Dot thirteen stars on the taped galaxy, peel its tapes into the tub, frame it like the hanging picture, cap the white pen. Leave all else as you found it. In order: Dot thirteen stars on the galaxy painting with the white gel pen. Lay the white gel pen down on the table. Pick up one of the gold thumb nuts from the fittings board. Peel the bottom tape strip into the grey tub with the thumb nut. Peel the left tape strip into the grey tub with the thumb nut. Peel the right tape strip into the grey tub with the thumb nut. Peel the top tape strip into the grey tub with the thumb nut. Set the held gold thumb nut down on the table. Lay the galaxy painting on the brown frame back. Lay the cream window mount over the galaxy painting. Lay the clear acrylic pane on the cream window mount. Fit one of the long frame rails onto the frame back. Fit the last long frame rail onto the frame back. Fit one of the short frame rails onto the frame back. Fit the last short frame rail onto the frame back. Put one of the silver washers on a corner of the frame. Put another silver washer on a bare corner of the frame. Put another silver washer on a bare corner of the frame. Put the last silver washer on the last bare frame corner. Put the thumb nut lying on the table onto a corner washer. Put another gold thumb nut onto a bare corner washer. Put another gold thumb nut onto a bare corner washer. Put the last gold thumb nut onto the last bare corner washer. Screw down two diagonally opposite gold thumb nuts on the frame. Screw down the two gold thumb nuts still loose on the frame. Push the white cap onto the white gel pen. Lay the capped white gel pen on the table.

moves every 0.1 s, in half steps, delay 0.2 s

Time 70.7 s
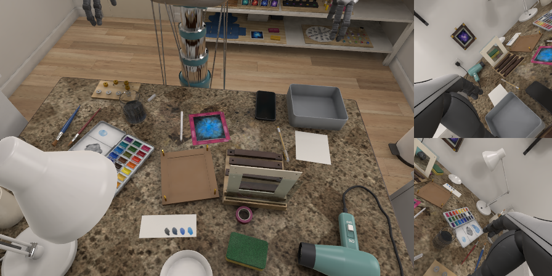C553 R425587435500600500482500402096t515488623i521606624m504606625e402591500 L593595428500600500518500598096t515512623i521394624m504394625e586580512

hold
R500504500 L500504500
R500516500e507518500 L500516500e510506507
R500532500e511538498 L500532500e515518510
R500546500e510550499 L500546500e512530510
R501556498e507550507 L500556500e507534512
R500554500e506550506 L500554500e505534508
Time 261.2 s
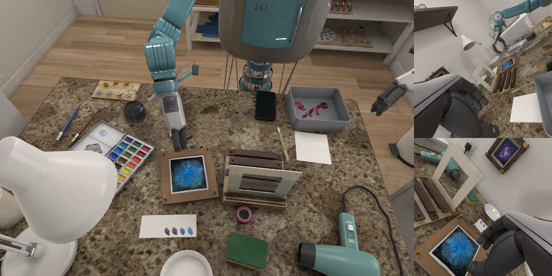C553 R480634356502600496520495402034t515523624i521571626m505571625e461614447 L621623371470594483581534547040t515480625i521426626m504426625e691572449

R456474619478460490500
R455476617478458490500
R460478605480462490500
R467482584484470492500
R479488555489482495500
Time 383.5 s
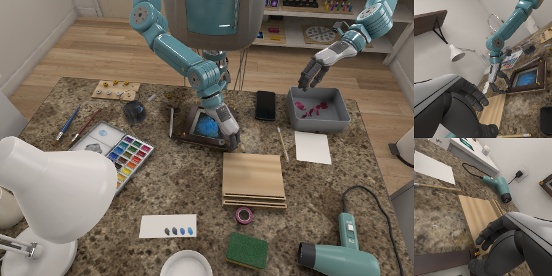C553 R515656367500600500555500416027t515526624i524568625m507568625e454599441 L575620392472594481579534552036t514479624i521428626m504428625e639572475

Re496490495
R500496500
R498476499e486476489
R500450500e476462482
R500454500e481466485
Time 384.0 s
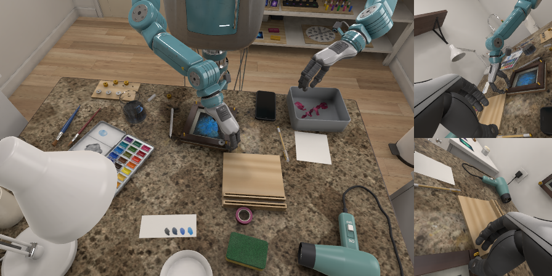C553 R515654367500600500555500416027t515526624i524568625m507568625e452597439 L575620392472594481579534552036t514479624i521428626m504428625e639572475

Re493486493
R502498501
hold
hold
Rt500497501i500504501m500498499
Rt500487502i498515502m499486490
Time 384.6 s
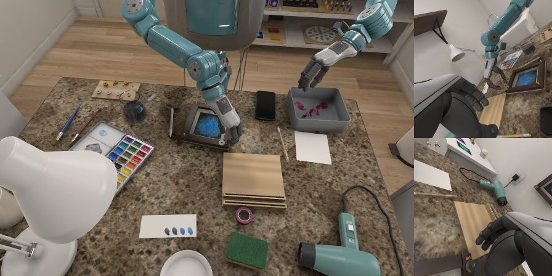C553 R515648367500600500555500416027t515526624i524568625m507568625e450592437 L575620392472594481579534552036t514479624i521428626m504428625e639572475

Rt500474501i495528501m499476471
Rt500468498i495531498m499479458
Rt500474497i494522496m501492465
Rm501499482
Ri497503499m501499494
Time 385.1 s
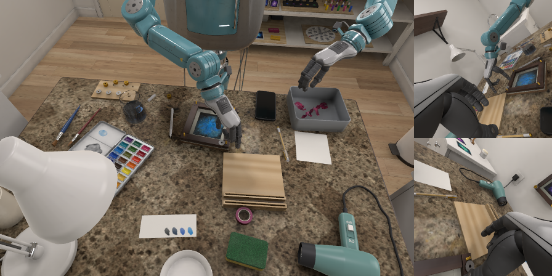C553 R515648367500600500555500416059t515497625i519599626m505543588e450592437 L575620392472594481579534552036t514479624i521428626m504428625e639572475

Rm500499496
hold
hold
hold
hold
R494504501500518500500t500509502i500491502e495494497
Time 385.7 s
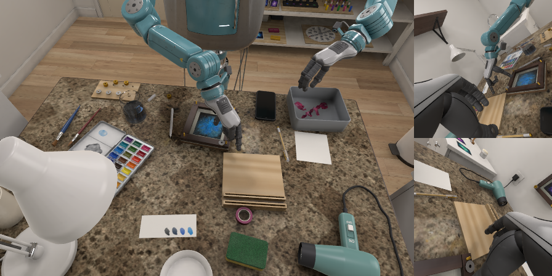C553 R515648367500600500555500416071t515488623i515605624m506543575e450592437 L575620392472594481579534552036t514479624i521428626m504428625e639572475

R490512505500538500500t500515502i500486502
R483520508500558500500t501515499i500485497e499504502
R479524510500572500500t500511495i500489493
R483518508500566500500t500509489i500490486
R488514507500550500500t501511484i501489485
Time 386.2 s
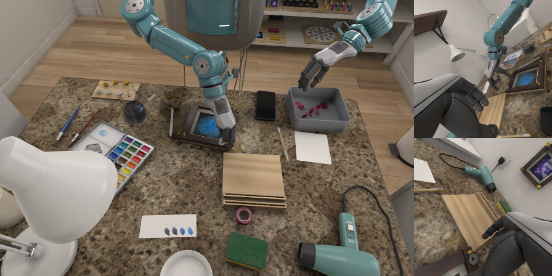C553 R512651368500600500526500403048t515503624i515589624m506543575e449592437 L575620392472594481579534552036t514479624i521428626m504428625e639572475

R493508503500526500500t501511487i501490490
R499504502500508500500t501512492i501490496
Rt499503498i500500499m500500499
R500500500t500505498i500497498m500500497
Rt500502500i500497500m500501500
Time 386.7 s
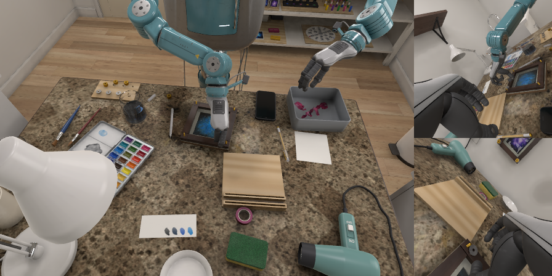C553 R510654369500600500496500400022t517520607i517572608m506543575e453595439 L575620392472594481579534552036t514479624i521428626m504428625e639572475

Rm500500501
Rt500502500m500500501
Rt500500499i500499500
Rt501503499i501497499m500500498
Rt500499500i500500499m500501500
Rt500501501i500501500m500500501
R500506496m500500501
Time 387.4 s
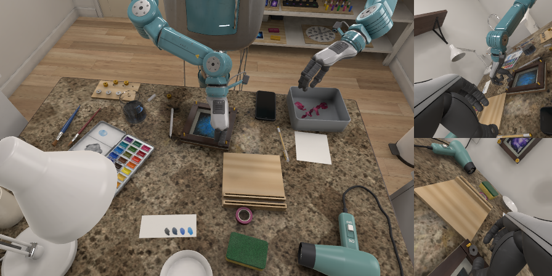C553 R510654369500600500496500400017t517524606i517568607m506544573e453595439 L575620392472594481579534552036t514479624i521428626m504428625e639572475

R502512494t500501500
R505520492
R505524492
R503522495499502502500
R501518498
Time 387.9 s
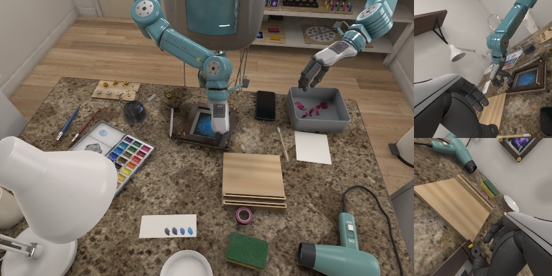C553 R511658367500600500497500400017t517525606i517570608m506544574e457596439 L575620392472594481579534552036t514479624i521428626m504428625e639572475

R500512500500500500500
R500508500
hold
R500502500
hold
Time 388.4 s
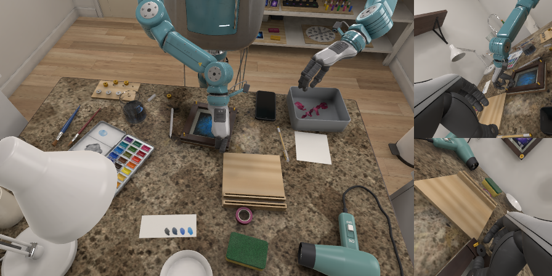C553 R511661367500600500496500400017t517525606i517570608m506544574e459597440 L575620392472594481579534552036t514479624i521428626m504428625e639572475

hold
Rt501502500i500497500
Rt501505500i500495500
hold
Ri500495500
Ri501495500
Rt500501500i501495500
Rt500502500i501495500
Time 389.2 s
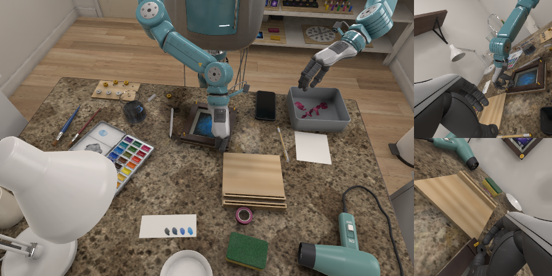C553 R511661367500600500496500400009t518529606i518564608m506543574e459597440 L575620392472594481579534552036t514479624i521428626m504428625e639572475

Rt500503500i500495500
Rt500500499i500499499
Rt500502498i500498498m500500498
Rt501503498i501497498m500500497
Rt501504499m500500497
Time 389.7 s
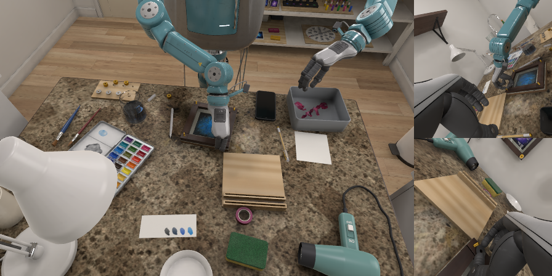C553 R511660367500600500496500400007t517530607i518560608m506543574e459597440 L575620392472594481579534552036t514479624i521428626m504428625e639572475

Rm500500497
Rt500503498i500496498m500500497
Rm500500497
hold
R500498500m500500497
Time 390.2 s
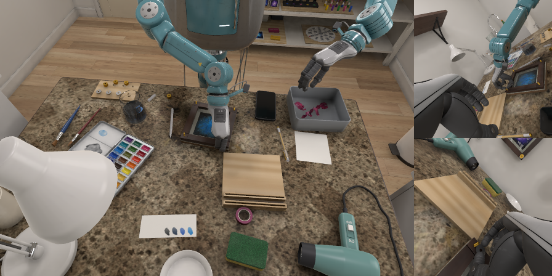C553 R511660367500600500496500400006t518531607i518560608m506544570e459597440 L575620392472594481579534552036t514479624i521428626m504428625e639572475

R500494500
R501490498
R501486498m500501498
R500482500
R500484500
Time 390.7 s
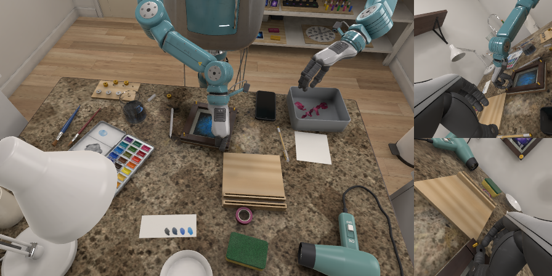C553 R511659367500600500496500400006t518531607i518561608m506544566e458596440 L575620392472594481579534552036t514479624i521428626m504428625e639572475

R500490500
hold
hold
hold
hold
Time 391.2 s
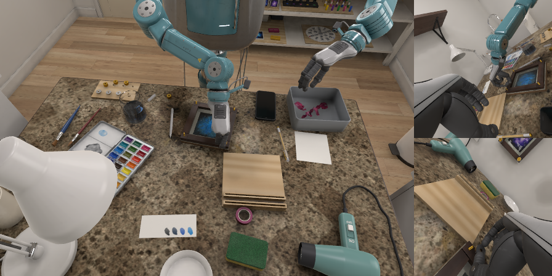C553 R511656367500600500496500400006t518531607i518561608m506545564e457595439 L575620392472594481579534552036t514479624i521428626m504428625e639572475

hold
R502502501
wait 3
R506500499
R512498500
R514498500
R513500499
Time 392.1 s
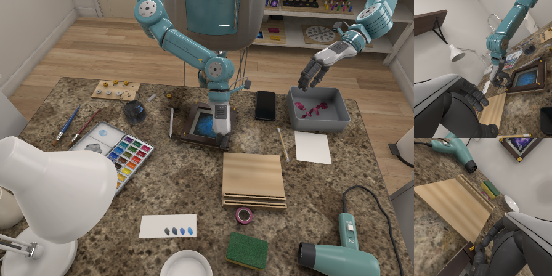C553 R512657367500600500496500400006t518531607i518561608m506545564e459595440 L575620392472594481579534552036t514479624i521428626m504428625e639572475

R508500498
R503500499
R500502500
R500504500
R500504500
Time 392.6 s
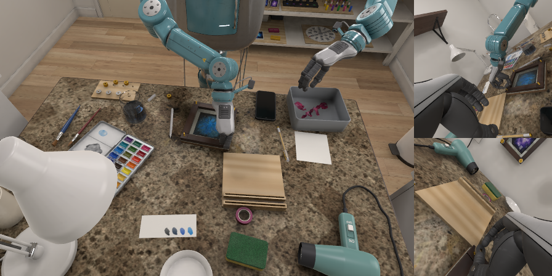C553 R514657367500600500496500400006t518531607i518561608m506545564e461595440 L575620392472594481579534552036t514479624i521428626m504428625e639572475

R500506500
R500506500
R500508500
R500506500
R500506500
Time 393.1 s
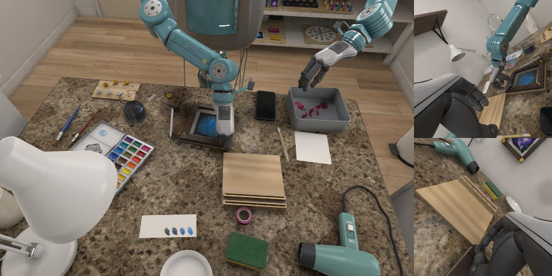C553 R514658367500600500496500400006t518531607i518561608m506545564e461595440 L575620392472594481579534552036t514479624i521428626m504428625e639572475

hold
Rt499502498
hold
hold
R500502500t499501499i500498499
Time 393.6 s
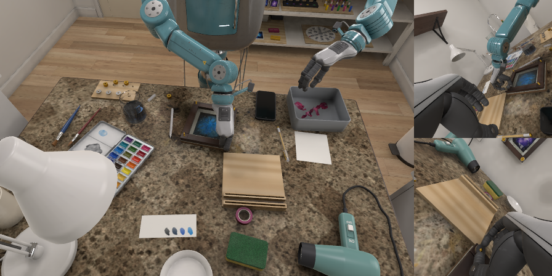C553 R514659367500600500496500400006t518531607i518561608m506545564e462596440 L575620392472594481579534552036t514479624i521428626m504428625e639572475

R500504500t501500500i500499500
R500506500t500499500i500501500
Rt500498500i500502500
Rt500497500i500503500
R500496500t499493500i499508500m500499504
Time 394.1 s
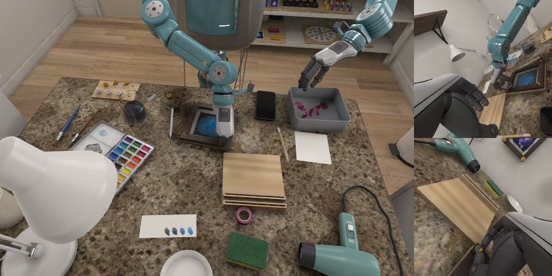C553 R514660367500600500496500400007t518531607i518561608m506545564e462596441 L575620392472594481579534552036t514479624i521428626m504428625e639572475

R500476500t499495500m500499507
R500452500m500499507e478476486
R500438500m500500505
R498442499m500500503
R500464500m500500502
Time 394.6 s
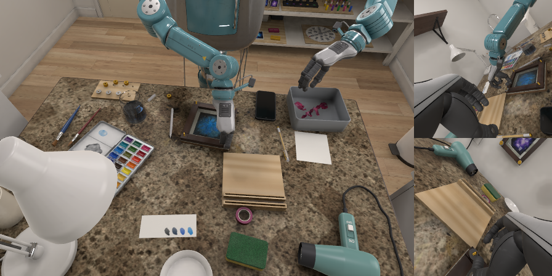C553 R514653367500600500496500400017t517525606i517569608m506543571e460594439 L575620392472594481579534552036t514479624i521428626m504428625e639572475

hold
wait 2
Rt500499501i500501502m500500501
Rt501494508i500508510m499501512
Rt501482516i501522516m499515535
Rt500471515i505530513m499537546
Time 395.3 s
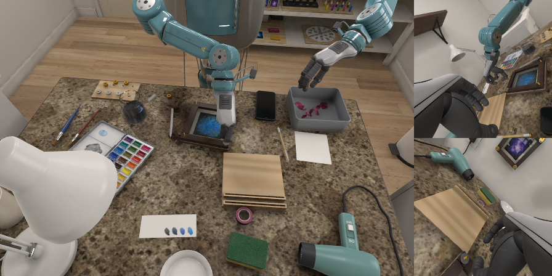C553 R514647367500600500496500400018t517524607i517571610m506543575e458590437 L575620392472594481579534552036t514479624i521428626m504428625e639572475

Rt500472508i506522506m501557536
Rt499481501i505512500m501543516
Rt498492499i503505499m501527502
Rt498496499m501512499
hold
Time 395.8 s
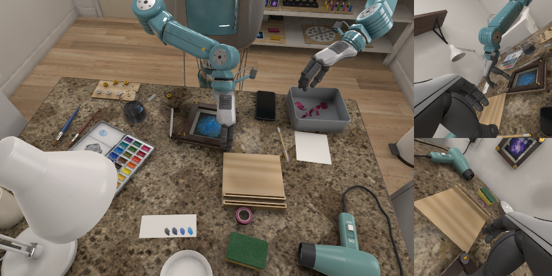C553 R514647367500600500496500400095t517490623i523603625m506597626e458590437 L575620392472594481579534552036t514479624i521428626m504428625e639572475

Rm500503500
hold
hold
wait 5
R482496517500496500500t500510501i500492501m500494500e460498496
R460494536500494500500t500516501i500486501m500488500e422502495
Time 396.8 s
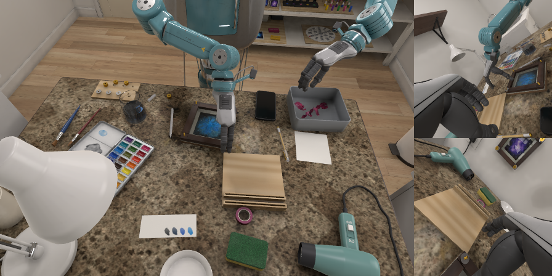C553 R514647367500600500496500400096t515487623i524606624m506606625e458590437 L575620392472594481579534552036t514479624i521428626m504428625e639572475

R434492555500490500500t500516501i500486500m500487500e386508503
R418492571500486500500t500514500i500488500m500487500e369508515
R408490579501482498500t499514500i500488500m500487500
R407488581503482499500t499513500i500487500m500488500
R407488581502484501500t500512500i500488500m500488500
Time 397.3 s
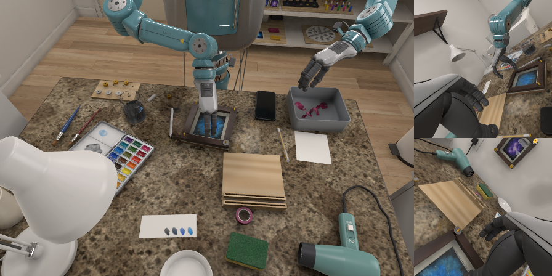C553 R497645381500600499506499400062t515510624i524585625m506588625e429592439 L575620392471594481578534552036t514479624i521428626m504428625e639572475

R410488580502484501500t500510500i500488500m500488500e385488552
R410488580503484499500t500509500i500495500m500488500e389480561
R407488581503482499500t500502500i500495500m500496500e396478573
R407490581502482501500t500502500i500497500m500496500e400474585
R407490581502484501500t501500500i500499500m500499500
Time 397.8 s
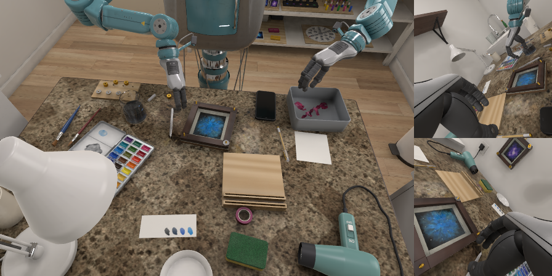C553 R472642402500600499521499402032t515524624i524571625m506570625e399589454 L575620392471594481578534552036t514479624i521428626m504428625e639572475

R405494577502484501500t501505499i500498499m500497499
R400498569502482501500t500499500i500499500m501500500
R396506561502482501500t500503500i500498500m500499500
R392512552502484501500t500500501i500500501
R390520541501484498500t500502500i500499500
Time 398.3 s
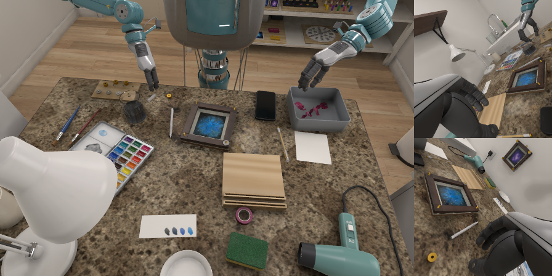C553 R449640419500600499535500406028t515525624i524568625m507569625e380582476 L575620392471594481578534552036t514479624i521428626m504428625e639572475

R388528533501484498500t500499500i500501500
R386534529500486500500
R394536524499486502500
R424542518501490503500
R459542509502494501500
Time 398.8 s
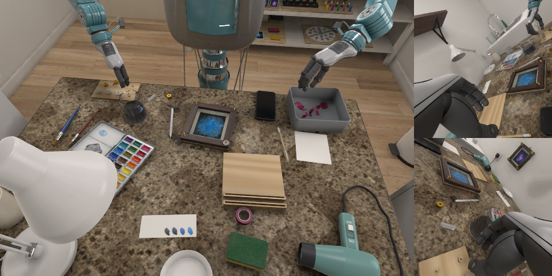C553 R420647429501600500547499412028t515526624i524568625m506568625e371572504 L575620392471594481578534552036t514479624i521428626m504428625e639572475

R483528504i500499500
hold
R500502500
hold
R501502498
R508508495
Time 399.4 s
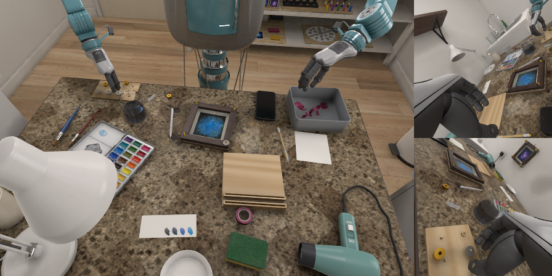C553 R411654431500600500551500414027t515525624i524567625m506568625e371571507 L575620392472594481579534552036t514479624i521428626m504428625e639572475

R513516494
R513524494
R510530495
R507526497
R503516499497500501500
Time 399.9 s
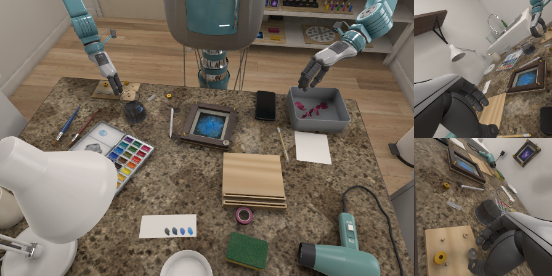C553 R414658429500600500551500414027t515525624i524567625m506568625e372574504 L575620392472594481579534552036t514479624i521428626m504428625e639572475

hold
R500502500500500500500
hold
hold
Rt500503500i500497500m500498500
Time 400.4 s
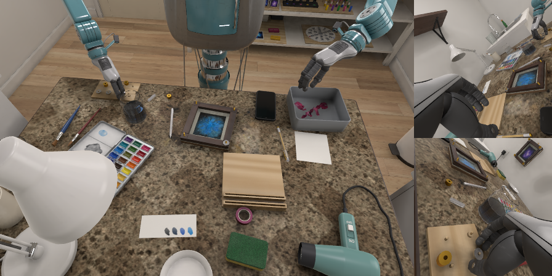C553 R414661429500600499551500414027t515525624i524567625m506568625e372575503 L575620392472594481579534552036t514479624i521428626m504428625e639572475

Rt500505500i500495500m500496500
Ri500495500
Rt499505500i500495500m500496500
Rt499504500i500495500m500496500
Rt500504500i500495500m500496501
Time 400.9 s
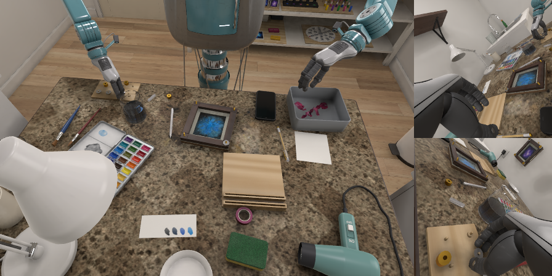C553 R414661429500600500551500414019t516529624i524563625m506564625e372575503 L575620392472594481579534552036t514479624i521428626m504428625e639572475

Rt500505500i500495500m500496501
Rt500502500i500499500m501500500
Rt500506498i500498499m500499498
Rt501508497i499498498m500498498
Rt501509498i499495499m500495499
